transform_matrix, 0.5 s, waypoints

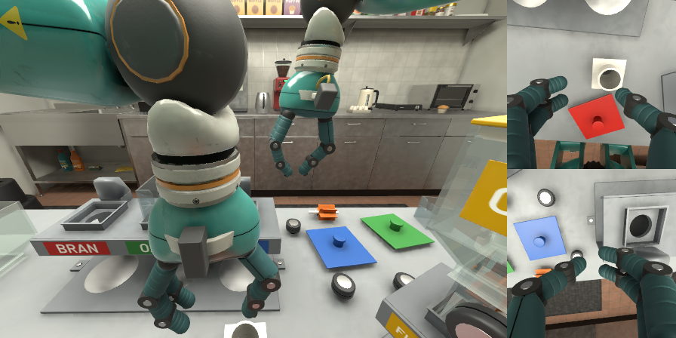R 497 -76 220, 0 9 -100, -1 100 9, 13, tips 0 -14 144, 12 16 146, -12 15 146. L 325 40 127, 0 0 -100, 4 -100 0, 53, tips 0 36 146, 12 -35 146, -12 -35 147. Base. Head 0 23. Camera 201 0 340, 92 0 -39, 0 -100 0
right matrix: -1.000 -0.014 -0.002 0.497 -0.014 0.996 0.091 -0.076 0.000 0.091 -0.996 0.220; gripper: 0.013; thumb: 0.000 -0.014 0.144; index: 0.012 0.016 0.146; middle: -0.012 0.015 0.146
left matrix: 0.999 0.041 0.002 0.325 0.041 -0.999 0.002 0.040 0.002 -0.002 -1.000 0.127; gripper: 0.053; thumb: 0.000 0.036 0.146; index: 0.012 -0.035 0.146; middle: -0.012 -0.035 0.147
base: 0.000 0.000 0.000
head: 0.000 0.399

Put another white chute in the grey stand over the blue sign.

right matrix: -1.000 -0.020 -0.005 0.486 -0.020 0.991 0.129 -0.210 0.002 0.129 -0.992 0.206; thumb: 0.000 -0.015 0.145; index: 0.012 0.015 0.147; middle: -0.012 0.014 0.147
left matrix: 0.999 0.041 0.005 0.322 0.041 -0.999 -0.003 0.009 0.005 0.003 -1.000 0.110; thumb: 0.000 0.035 0.145
